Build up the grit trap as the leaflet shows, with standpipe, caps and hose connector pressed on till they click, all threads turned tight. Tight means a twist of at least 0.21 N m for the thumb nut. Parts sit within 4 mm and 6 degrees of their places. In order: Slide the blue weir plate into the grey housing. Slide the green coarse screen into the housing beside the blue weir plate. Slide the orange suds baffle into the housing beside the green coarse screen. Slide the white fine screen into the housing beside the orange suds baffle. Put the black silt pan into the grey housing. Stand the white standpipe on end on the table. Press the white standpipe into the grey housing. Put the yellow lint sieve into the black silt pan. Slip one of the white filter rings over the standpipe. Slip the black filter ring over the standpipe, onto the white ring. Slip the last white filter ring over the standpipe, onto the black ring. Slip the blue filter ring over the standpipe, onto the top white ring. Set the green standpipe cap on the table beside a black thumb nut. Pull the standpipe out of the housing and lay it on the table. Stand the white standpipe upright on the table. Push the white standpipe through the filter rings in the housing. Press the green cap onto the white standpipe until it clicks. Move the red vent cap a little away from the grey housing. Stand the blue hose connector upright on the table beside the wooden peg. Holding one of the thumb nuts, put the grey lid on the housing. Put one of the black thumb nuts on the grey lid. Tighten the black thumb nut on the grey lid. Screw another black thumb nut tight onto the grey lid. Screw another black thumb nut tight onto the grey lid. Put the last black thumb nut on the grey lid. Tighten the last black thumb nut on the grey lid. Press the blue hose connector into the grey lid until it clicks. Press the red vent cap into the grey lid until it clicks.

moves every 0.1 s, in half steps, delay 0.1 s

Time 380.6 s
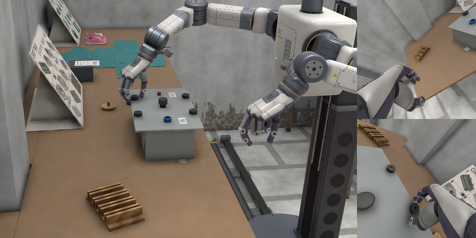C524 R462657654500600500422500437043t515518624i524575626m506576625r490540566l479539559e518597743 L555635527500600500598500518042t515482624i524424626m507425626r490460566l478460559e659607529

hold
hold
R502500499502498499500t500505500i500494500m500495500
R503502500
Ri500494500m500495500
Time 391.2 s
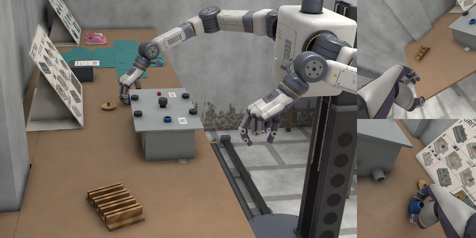C524 R452686715500600500423500436027t515525624i524567625m505566625r490540561l479540555e536611772 L555635527500600500598500518042t515482624i524424626m507425626r490460566l478460559e658608529

R500496500t502526492i498487497m501488496l500500498
R500478500t501521494i498489497m501490496r500501497l500500498
R502454499l500501498
R503430495
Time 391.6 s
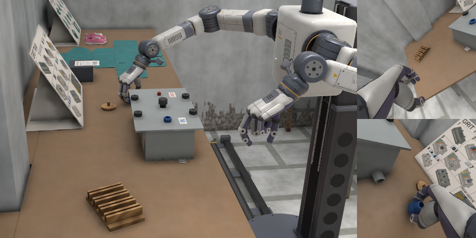C524 R452682715500600500423500436028t515525624i524568625m506567625r490541558l479540553e536610773 L555635527500600500598500518042t515482624i524424626m507425626r490460566l478460559e658608529

R507416486i498489497r499501499
R514416464e501460504
R523428441t501523493i498488497r500501499l500501499
R529436420
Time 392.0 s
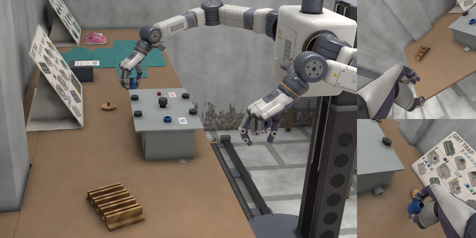C524 R455664708500600500423500436028t515524624i524568625m506566625r490542557l478541552e537602774 L555635527500600500598500518042t515482624i524424626m507425626r490460566l478460559e658608529

R533448413t502526491i498487496m499487495r500501499
R535452409t503529490i498485495m499486494
R537452408t503530489i498484495m499485494
R537454405t503530490r500501500e472470461
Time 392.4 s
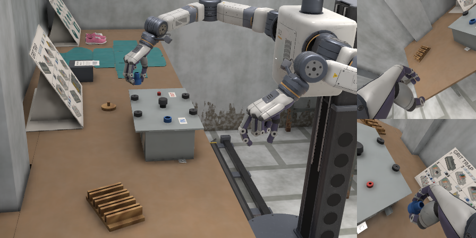C524 R462654691500600500423500436027t515525624i524568625m506566625r490542556l478542551e534598771 L555635527500600500598500518042t515482624i524424626m507425626r490460566l478460559e658608529

R535458406 Le497500500
R537464405
R539468401t502523493i498489497m501489496
R540480402t501521494m501490496
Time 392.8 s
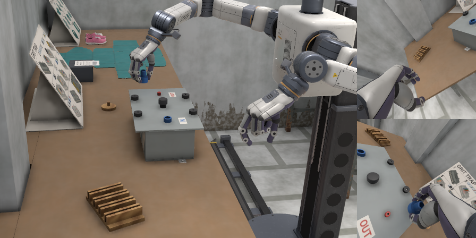C524 R470645670500600500423500436027t515525624i524567625m505566625r490543556l478542551e527592761 L555635527500600500598500518042t515482624i524424626m507425626r490460566l478460559e658608529

R539484398
R539492398
R539498398e470486420
R539508401
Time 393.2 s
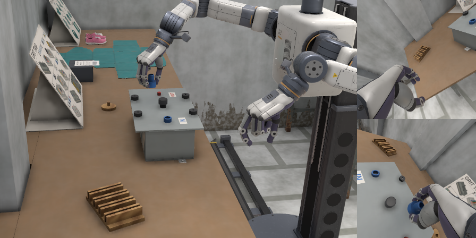C524 R478643648501600500423501436028t514524624i524568625m506567625r490543556l478542551e520589747 L555635527500600500598500518042t515482624i524424626m507425626r490460566l478460559e658608529

R539514401t502523493
R540518399
R540518399e486502407
R537518405t502524493i498488497m499488496e491502404
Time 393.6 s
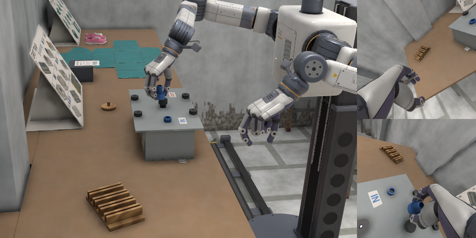C524 R487646627501600500423501436028t515524624i524568625m506567625r490543556l478542551e515589728 L555635527500600500598500518042t515482624i524424626m507425626r490460566l478460559e658608529

R535516412t503525492e496506413
R526518435t503526492i498487496e499512435
R516516460m500487495e501506462
R505510485e501502483
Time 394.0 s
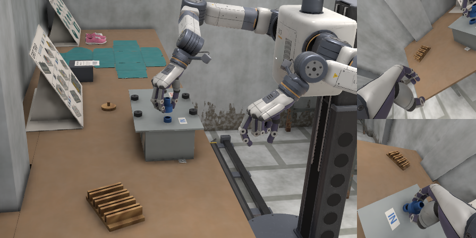C524 R493650610501600501423501436027t515525624i524568625m505566625r490543556l478542551e514590708 L555635527500600500598500518042t515482624i524424626m507425626r490460566l478460559e658608529

R502502496t502526492e500502497
hold
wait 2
R500502500
R500506500
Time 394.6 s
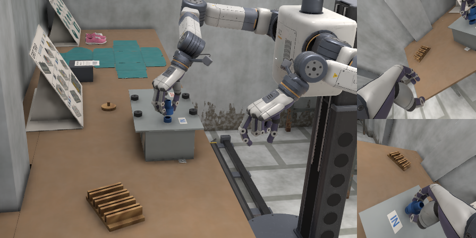C524 R494650609500600500423500436027t515525624i524567625m506566625r490543556l478542551e514591708 L555635527500600500598500518042t515482624i524424626m507425626r490460566l478460559e658608529

R499508498
R499510498
R500510500
R500510500
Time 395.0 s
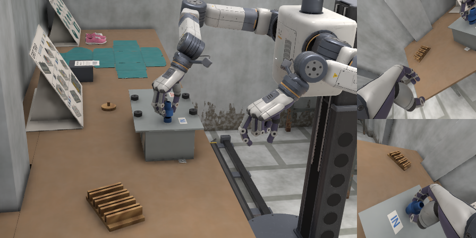C524 R494652609501600500423501436027t515525624i524567625m506566625r490543556l478542551e514592708 L555635527500600500598500518042t515482624i524424626m507425626r490460566l478460559e658608529

R498508501
R500508500
R500508500
R500510500
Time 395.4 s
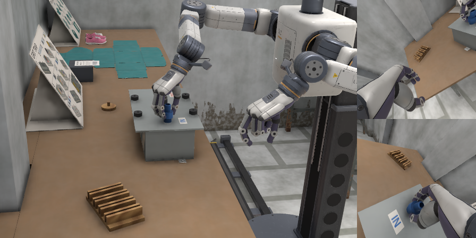C524 R493654609500600500423500436027t515525624i524567625m506566625r490543556l478542551e513593708 L555635527500600500598500518042t515482624i524424626m507425626r490460566l478460559e658608529

R500508500
hold
Rt502529490i498486496m500486494
Rt502530489i498485495
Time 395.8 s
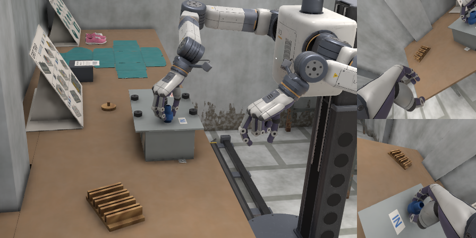C524 R494655609500600500423500436027t515524624i524567625m506566625r490543556l478542551e513594707 L555635527500600500598500518042t515482624i524424626m507425626r490460566l478460559e658608529

hold
R500504500t503533488i498483495m500484494
R500506500t503533487m500484493
R500510500t503534487i497483495
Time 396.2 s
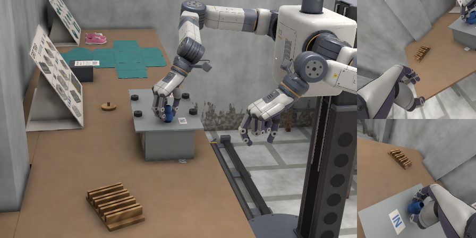C524 R494655609500600500423500436027t515525624i525567625m506566625r490543556l478542551e513594707 L555635527500600500598500518042t515482624i524424626m507425626r490460566l478460559e658608529

R500512500
R500516500
R500516500
R501516502
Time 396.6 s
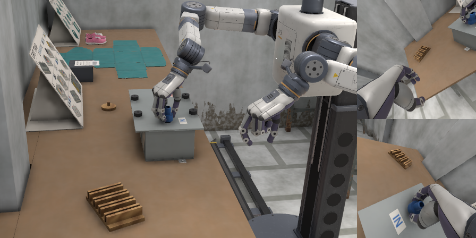C524 R494656609500600500423500436027t514525624i524567625m507566625r490543556l478542551e513594707 L555635527500600500598500518042t515482624i524424626m507425626r490460566l478460559e658608529

R501520502499500498500
R503522503
R503524503
R503526503
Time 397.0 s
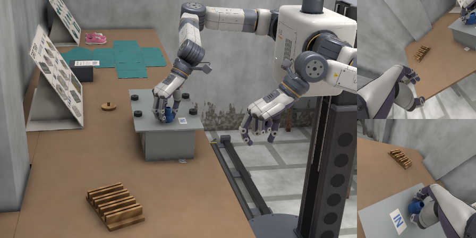C524 R494657609500600499423499436027t514525624i524567625m507567625r490543556l478542551e513596708 L555635527500600500598500518042t515482624i524424626m507425626r490460566l478460559e658608529

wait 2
R501518502t502517496i498491498m499491497
R501514502t500499500i500499500m500499500
R501512502t500498500i500502500m500502500
R500510500t500496500i500504500m501504500
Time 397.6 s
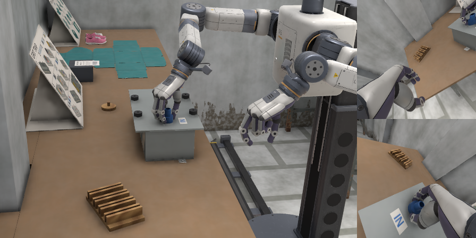C524 R494658609500600499423499436028t514525624i524568625m506568625r490543556l478542551e513596708 L555635527500600500598500518042t515482624i524424626m507425626r490460566l478460559e658608529

R500506500t500490500i500511500m500510500r500499502l500499501
R500504500t501488500i499513500m500513500r500500504l501497503
Rt501488500i499513500m500513500r500499504l501498505
R497502500t501494500i499509499m500509500r500497504
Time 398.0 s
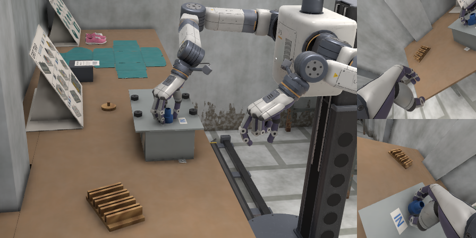C524 R494658609501600499423500436045t514516624i524576625m506576625r490542558l478540552e513596708 L555635527500600500598500518042t515482624i524424626m507425626r490460566l478460559e658608529

R497500500t500500501i499506500r500498504l500500502
Rt500503501i500501500r500499505l500500502
R500498500i500496501m500501501
Rt501513499i500494500m500496500l500500503
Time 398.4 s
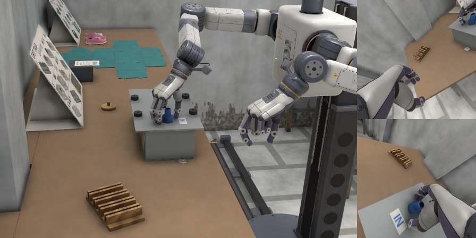C524 R494658609501600499423500436059t515511624i523585625m506584625r490540563l479539556e513596708 L555635527500600500598500518042t515482624i524424626m507425626r490460566l478460559e658608529

Rt502525495i499488499m500488498r500500498l501500500
Rt503536489i499482497m499481495r500500497l501501498
R500496500t499490501i501501501m500500501r500500501l500500501
R496478498t499485501i501507501
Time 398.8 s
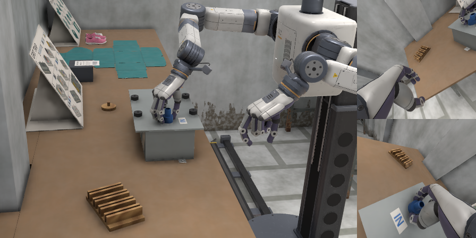C524 R494658609501600500423500436029t516528622i523572624m506571622r490540563l479540557e513596708 L555635527500600500598500518042t515482624i524424626m507425626r490460566l478460559e658608529

R496456498t499482502i501508501m501509503l500500502e503468503
R500436518t500492501i500503500m500503501l500500501
R504428541501498502500t500499500
R503442571500494500500t500503500i500499500
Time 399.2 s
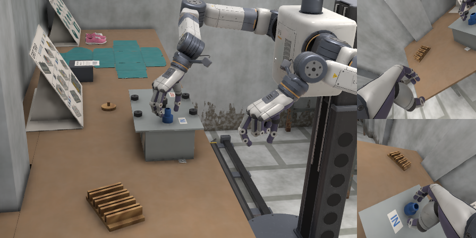C524 R494649610501600499423500436054t515511625i524580625m507580626r490540566l479539559e514590710 L555635527500600500598500518042t515482624i524424626m507425626r490460566l478460559e658608529

R503464592500492500500
R502478604502492499500e514488605
R502482604502492499500t500501500e522488608
R505484604500492500500e529494607
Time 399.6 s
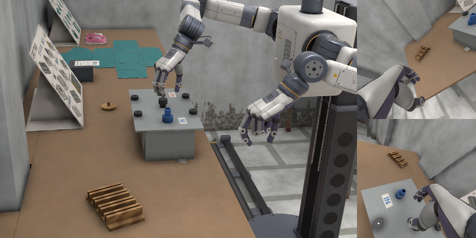C524 R494639632500600500427500432051t515514625i524579625m506580626r490540566l478539559e517585735 L555635527500600500598500518042t515482624i524424626m507425626r490460566l478460559e658608529

R506488605500492500500e536502606
R503496608502492499500e542508604
R503504608502492499500e549514603
R505512604502492499500e554520596
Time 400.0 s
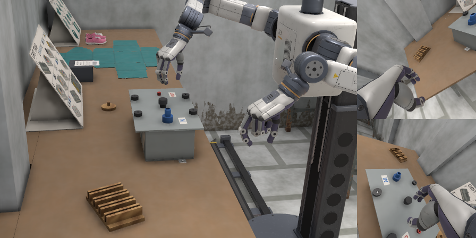C524 R495637652500600500430500428051t515514625i524579626m506580626r490540566l478539559e523586752 L555635527500600500598500518042t515482624i524424626m507425626r490460566l478460559e658608529

R505522607502492499500e561526592
R505528604502492499500e566526586
R504534600500492500500e569528577
R504542600500492500500e574532574
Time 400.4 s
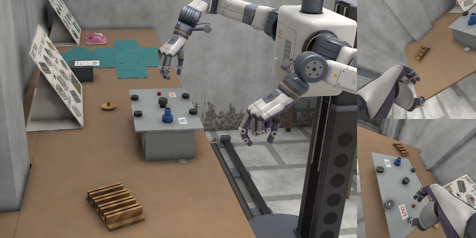C524 R496641674500600500435500424051t515514625i524579626m506580626r490540566l478539559e536591772 L555635527500600500598500518042t515482624i524424626m507425626r490460566l478460559e658608529

R504544600502494499500e576530567
R503546595502494499500e571522552
R503550590500494500500
R501556578500494500500
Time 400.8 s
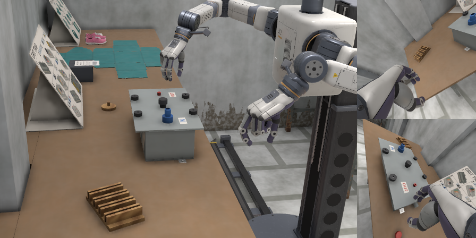C524 R497651695500600500439500421051t515514625i524579626m506580626r490540566l478539559e552597786 L555635527500600500598500518042t515482624i524424626m507425626r490460566l478460559e658608529

R503564561500494500500
R501568541
R501570526
R499568511
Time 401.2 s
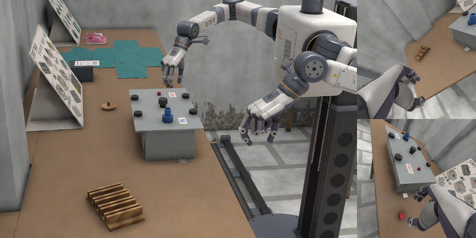C524 R498666709500600500442500419051t515514625i524579626m506580626r490540566l478539559e562602792 L555635527500600500598500518042t515482624i524424626m507425626r490460566l478460559e658608529

R500562503
R502552499
R500540500
R500524500
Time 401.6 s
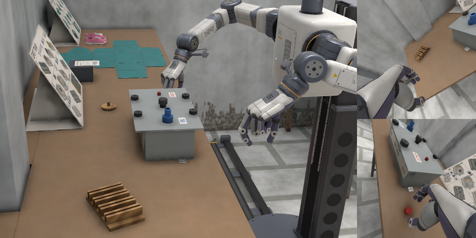C524 R498677710500600500442500419051t515514625i524579626m506580626r490540566l478539559e560604791 L555635527500600500598500518042t515482624i524424626m507425626r490460566l478460559e658608529

hold
hold
hold
hold
R501512502t500505500i500495500m500494500
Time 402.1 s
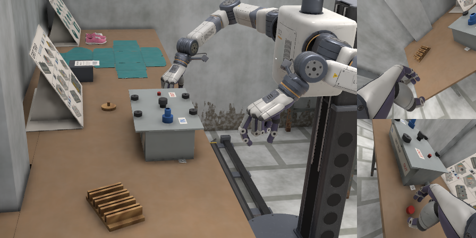C524 R498680710500600500442500419051t515514625i524579626m506580626r490540566l478539559e560605791 L555635527500600500598500518042t515482624i524424626m507425626r490460566l478460559e658608529

R501524502
R500528500t500505500i500495500m500494500
R500524500t500504500i500495500m500494500
R500514500t500504500i500494500m500494500
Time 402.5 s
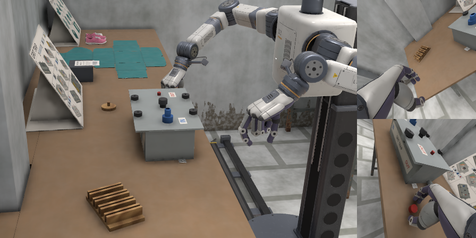C524 R498685710500600500442500419038t515520625i524573626m506573626r490540566l478539559e558606790 L555635527500600500598500518042t515482624i524424626m507425626r490460566l478460559e658608529

R500504500t500504500i500494500m500494500
Rt500505500i500494500m500494500
Rt500505500i500494500m500494500
Rt500505500i500494500m500494500
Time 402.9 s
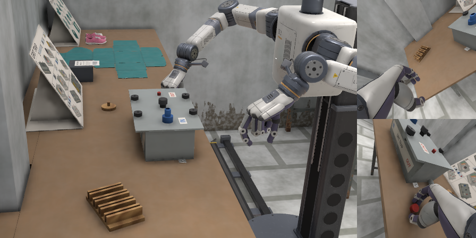C524 R498686710500600500442500419027t515524625i524566626m506566626r490540566l478539559e558606790 L555635527500600500598500518042t515482624i524424626m507425626r490460566l478460559e658608529

Rt500505500i500494500m500494500
Rt500506500i500494500m500494500
Rt500501499i500494499m500499499
Rt501511497i499495498m500494497r500500499l501500499
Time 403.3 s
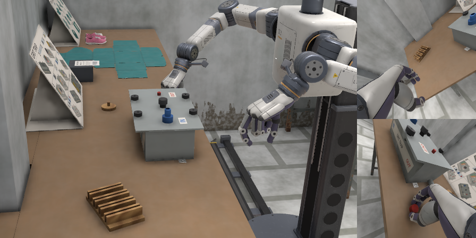C524 R498686710500600500442500419019t515527625i524560626m506561627r490540566l478539559e558606790 L555635527500600500598500518042t515482624i524424626m507425626r490460566l478460559e658608529

Rt502523492i498491496m500490494r500500497l501500497
Rt503527491i498490496m499488495
Rt502521494i498491497m499490496r500500497l501500497
Rt502520494r500500497l501500498
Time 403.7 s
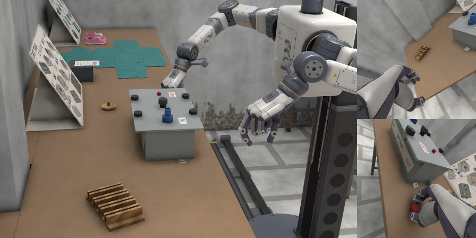C524 R498686711500600500442500419015t515529624i524559625m506560625r490540563l479539557e558606790 L555635527500600500598500518042t515482624i524424626m507425626r490460566l478460559e658608529

Rt502520493m500489495l500500498
Ri498490496r500500497l500500498
hold
R500496500t502521493i498489496r500500497l500501498
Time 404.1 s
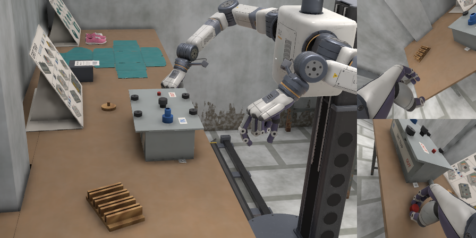C524 R498686711500600500442500419015t515530624i524560625m506560625r491540560l479539554e558606790 L555635527500600500598500518042t515482624i524424626m507425626r490460566l478460559e658608529

R497478497l500501498
R496456493t502522493r499501498e503484503
R493430480l500501499e497480500
R491412468e488478495
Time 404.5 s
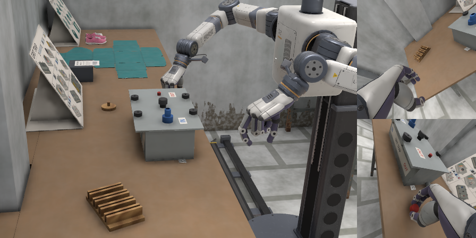C524 R497677708499600500442500419015t515530624i524560625m506560626r490541557l479540552e559604790 L555635527500600500598500518042t515482624i524424626m507425626r490460566l478460559e658608529

R487406461r500501499l500501499
R484404453
R480416440
R477428427r500502499
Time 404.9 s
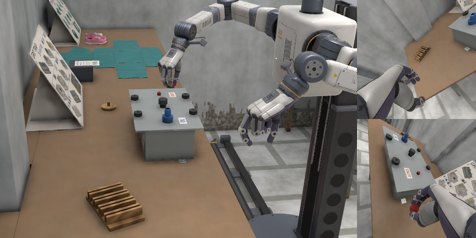C524 R494657698500600500442500419015t515530624i524560625m506560626r490542557l478541551e552599787 L555635527500600500598500518042t515482624i524424626m507425626r490460566l478460559e658608529

R470452413
R467476404e421478433
R468490401
R471498411
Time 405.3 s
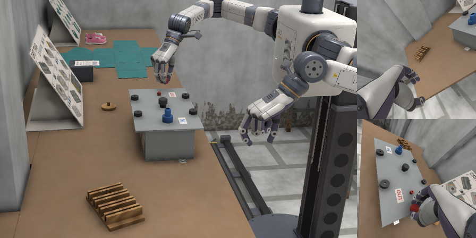C524 R487650679500600500442500419015t515530624i524560625m506560626r490543556l478541551e536595773 L555635527500600500598500518042t515482624i524424626m507425626r490460566l478460559e658608529

R479504436
R487508461t502523492i498488496m500488495
R494508484t502524491i497488495m500487494
Rt502525491
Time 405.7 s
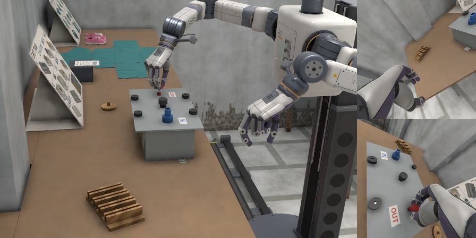C524 R484651669500600500442500419015t515530624i524560625m506560626r490543556l478541551e530595765 L555635527500600500598500518042t515482624i524424626m507425626r490460566l478460559e658608529

Ri497487495
Rt503526490
Rm499486493
Rt504527490
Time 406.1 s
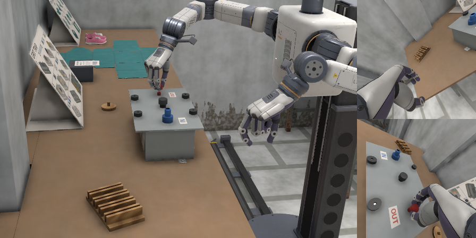C524 R484651669500600500442500419015t515530624i524560625m507560626r490543556l478541551e529595765 L555635527500600500598500518042t515482624i524424626m507425626r490460566l478460559e658608529

hold
hold
R500502500498500501500
R499506498497500505500
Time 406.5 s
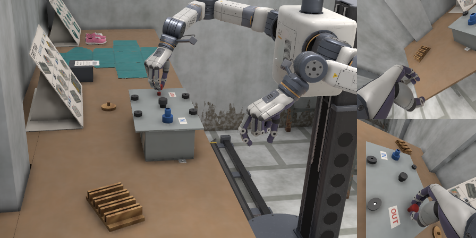C524 R484652669499600500442499419015t515530624i524560625m507560625r490543556l478541551e529595765 L555635527500600500598500518042t515482624i524424626m507425626r490460566l478460559e658608529

R500508497497500505500
R502510499
R500510500
R500510500
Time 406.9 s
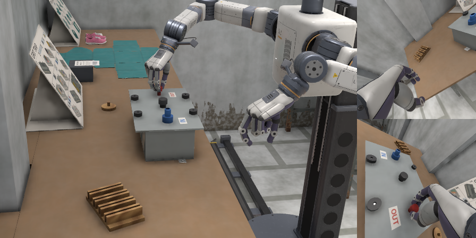C524 R484653668497600498442497419015t515530624i524560625m507560625r490543556l478541551e530596766 L555635527500600500598500518042t515482624i524424626m507425626r490460566l478460559e658608529

R500508500
R500508500
R500510500
R500510500
